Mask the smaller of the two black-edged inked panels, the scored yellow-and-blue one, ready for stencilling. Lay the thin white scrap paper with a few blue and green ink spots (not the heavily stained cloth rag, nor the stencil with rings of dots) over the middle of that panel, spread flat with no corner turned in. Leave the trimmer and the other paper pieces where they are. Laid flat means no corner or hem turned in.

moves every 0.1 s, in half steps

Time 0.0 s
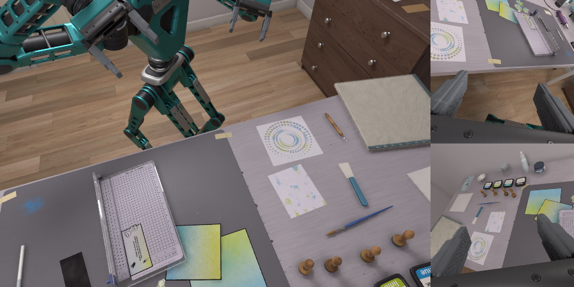C554 R456583370567550446428528436094e357594396 L519629454472556422406469512094e529655543

hold
R510516492500502502500
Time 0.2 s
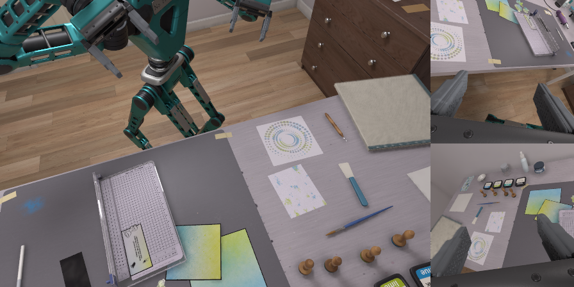C554 R457584370567550446428527436094e357594396 L519629454472556422406469512094e529655543

R526542480501504506500
R540572463500508510500
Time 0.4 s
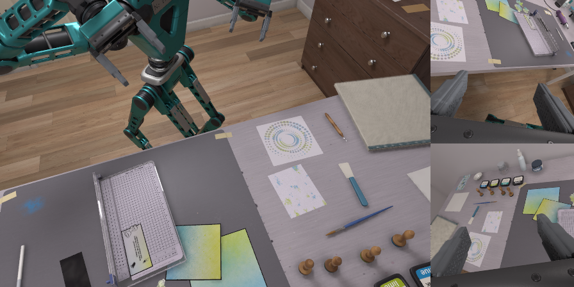C554 R460590367564552444426525438094e358593395 L519629454472556422406469512094e529655543

R545594451498512510500
R544606447497510505500
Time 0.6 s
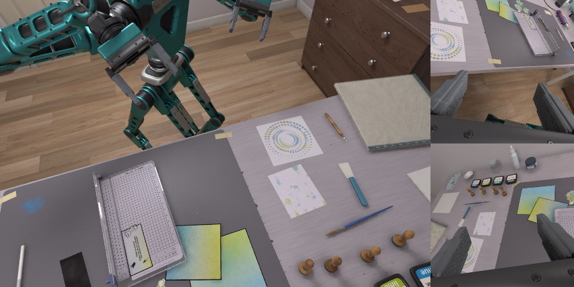C554 R465601361560554441422522441094e361592391 L519629454472556422406469512094e529655543

R540612446496508501500
R535616451494502499500
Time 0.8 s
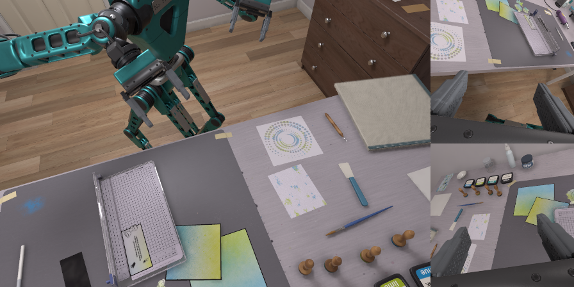C554 R470613355558553439421521443094e364592389 L519629454472556422406469512094e529655543

R533618457493496496500
R532618463491486494500
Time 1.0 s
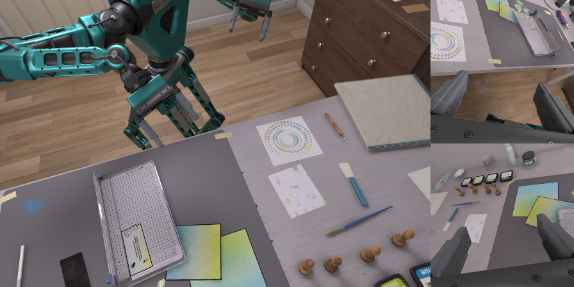C554 R474626350561550439423521440094e366593386 L519629454472556422406469512094e529655543

R533616467489476493500
R529610472489466493500
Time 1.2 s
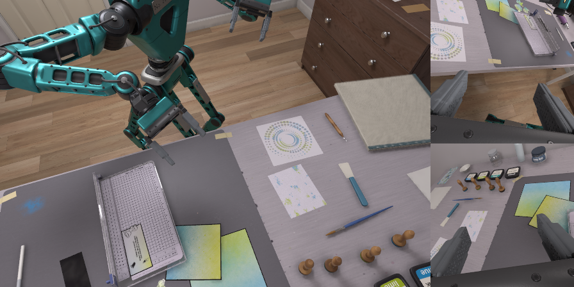C554 R477639347569546444430520431094e368595384 L519629454472556422406469512094e529655543

R526600478489456495500
R525582483486450499500
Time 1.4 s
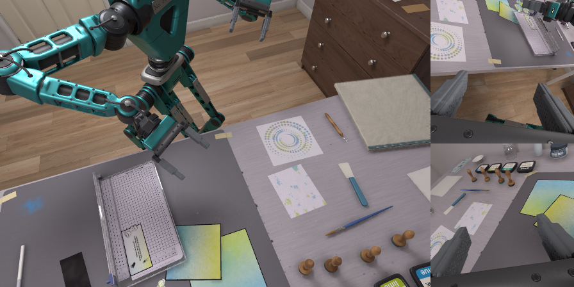C554 R480649345578543455444517419094e369598382 L519629454472556422406469512094e529655543

R524562485486448499493
R526542488487448501500
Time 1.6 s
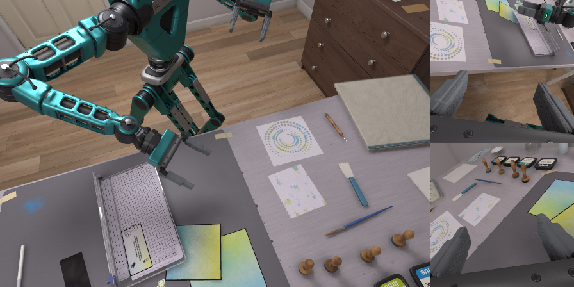C554 R483655343586540469461513409093e371602380 L519629454472556422406469512094e529655543

R529526491487448501486
R537512493487448501500
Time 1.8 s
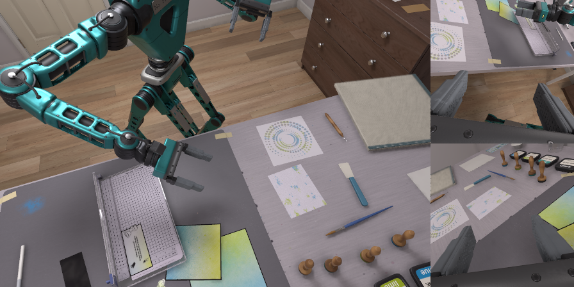C554 R487658342591539485480508402080e373606378 L519629454472556422406469512094e529655543

R547502493487448503492
R565500495489450510500
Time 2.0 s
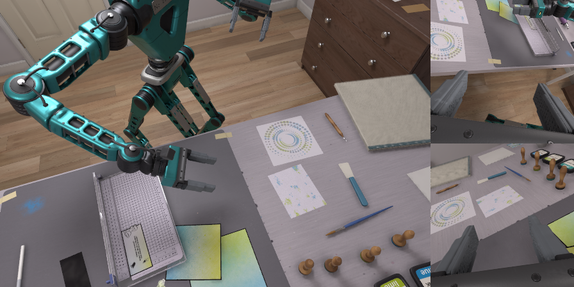C554 R492658342591541501500503400072e379609374 L519629454472556422406469512094e529655543

R587498497492454515493
R605500499493462521500
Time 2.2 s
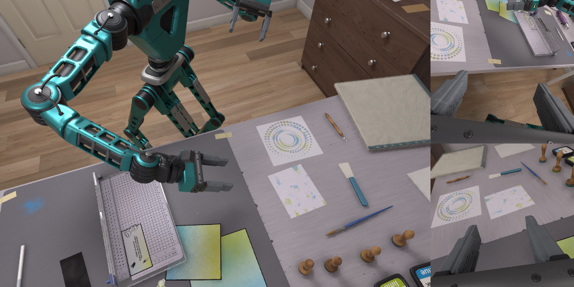C554 R503658341587547515517501401065e390613370 L518629454472556422406469511094e529655543

R617500500493472527495
R621500501493484529500
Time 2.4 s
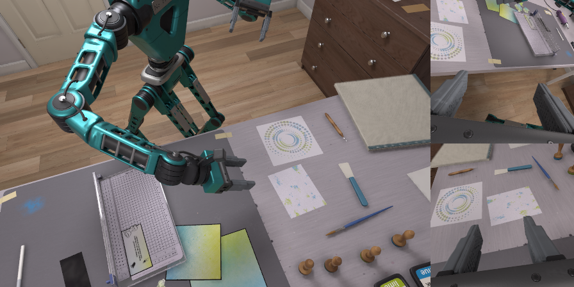C554 R516657342580556522526501404060e405617366 L519629454472556422406469511094e529655543

R621498503491494527497
R602496504492498523500
